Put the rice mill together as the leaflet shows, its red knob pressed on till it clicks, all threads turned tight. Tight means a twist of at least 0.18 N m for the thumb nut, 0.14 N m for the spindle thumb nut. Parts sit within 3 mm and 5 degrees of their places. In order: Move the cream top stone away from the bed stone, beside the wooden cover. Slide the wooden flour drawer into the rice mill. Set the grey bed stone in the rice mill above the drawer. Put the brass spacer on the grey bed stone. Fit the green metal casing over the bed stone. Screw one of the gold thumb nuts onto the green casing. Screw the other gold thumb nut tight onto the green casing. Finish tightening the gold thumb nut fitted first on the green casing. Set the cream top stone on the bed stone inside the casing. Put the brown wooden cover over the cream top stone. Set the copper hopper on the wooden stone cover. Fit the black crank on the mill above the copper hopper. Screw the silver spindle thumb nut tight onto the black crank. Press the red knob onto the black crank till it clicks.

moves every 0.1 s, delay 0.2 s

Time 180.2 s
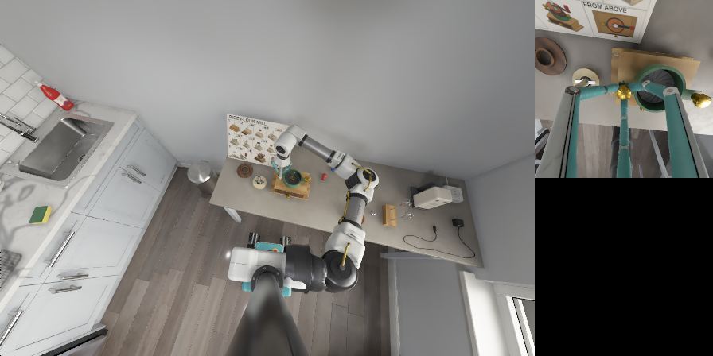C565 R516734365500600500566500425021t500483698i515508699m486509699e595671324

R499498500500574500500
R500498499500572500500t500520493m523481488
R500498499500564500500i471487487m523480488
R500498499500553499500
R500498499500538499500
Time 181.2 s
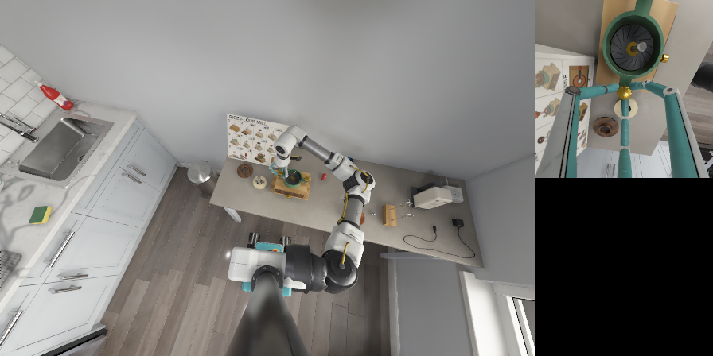C566 R517735365500600500447500415021t500484698i516507699m487510699e594676323

Ri468490487
R500498499500505500500
R500498499500512500500
R500498499500518500500t501520493i468491487m520476488
R500498499500521500500
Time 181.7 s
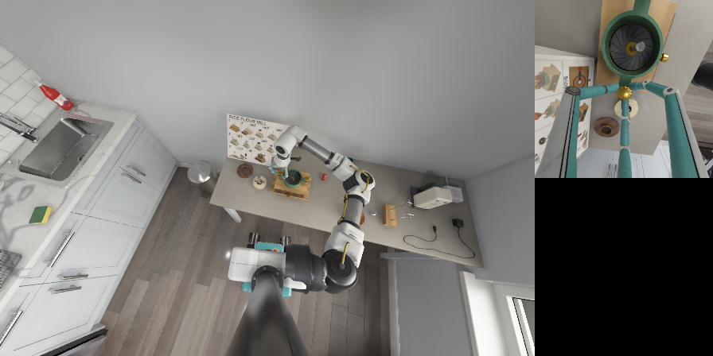C566 R517735365500600500444500417021t500484698i516507699m487510699e594676323

R499498499500519499500
Rt501520493i467492487m519475488
hold
hold
hold
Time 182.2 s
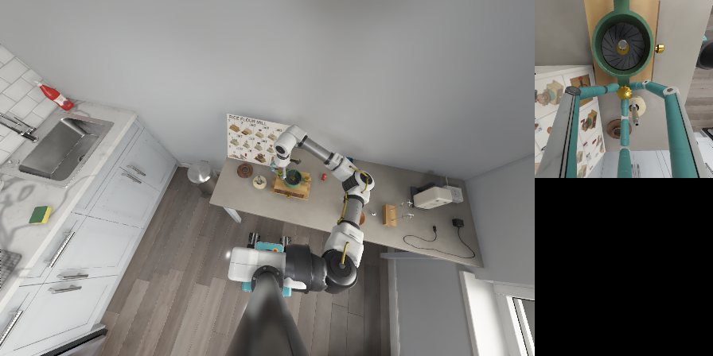C566 R517735365500600500429500430021t500484698i516507699m487510699e594677323

hold
Rt501515495i476492491m514480492
Rt500505499i491498498m505493498
Rt500499500i500501500m499500500
R500498499t500499500i501501500m499500500
Rt500498500i501501500m498500500
Rt500498500i501501500m498500500
Rt500495500i504503500m496501500
Ri503503500m495501500
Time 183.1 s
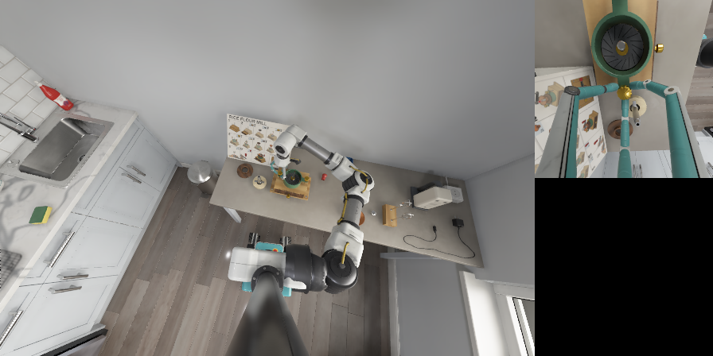C566 R517734365500600500427500431027t500481699i518508700m484512699e593676323

Ri502503500
Rt500498501
R498497499
R498488499e503491501
R496478499500501500500m500499500e502481504
R483471498500504500500t500501500e493474510
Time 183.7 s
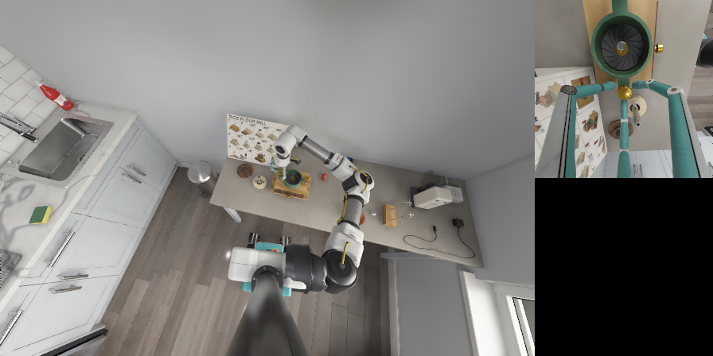C566 R516734365500600500427500431037t500475700i521512700m479513699e593676324

R467472498500509500500e479469517
R447486498500514500500e464480521
R434502498500517500500
R429516497500519500500
R432522497500518500500
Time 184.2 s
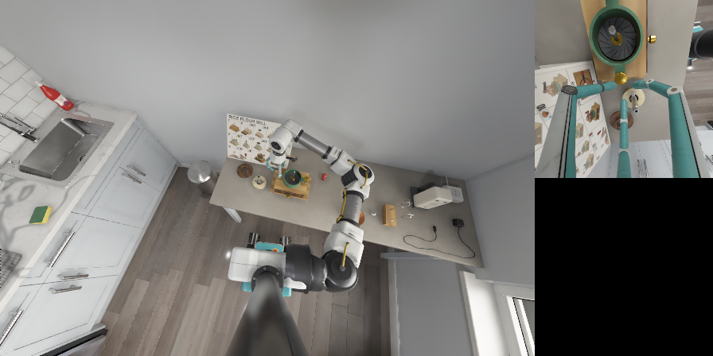C565 R506726365500600500421500438036t500476700i521512700m479512699e583667330

R449525497500514500500
R468525497
R484519498
R494511499501502501500
hold
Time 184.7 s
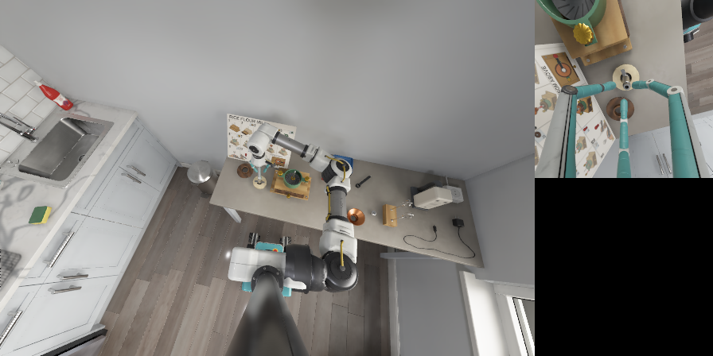C566 R487734364501600499411500455036t500476700i521512700m479512699e569671334

hold
hold
hold
R498507499
R498516499
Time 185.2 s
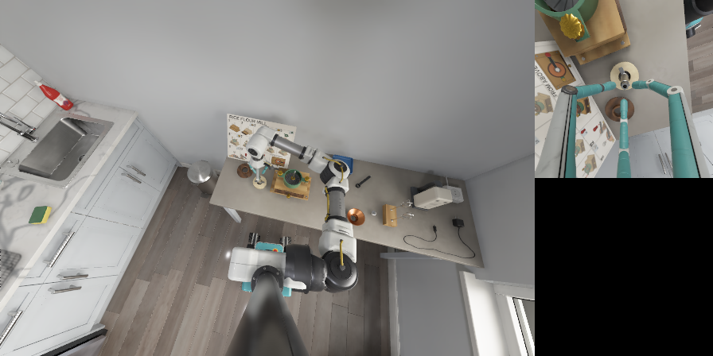C566 R486736364500600500410500456036t500476700i521512700m479512699e569672334

R498525498
R498530499
R499528499
R499523499
R499515499
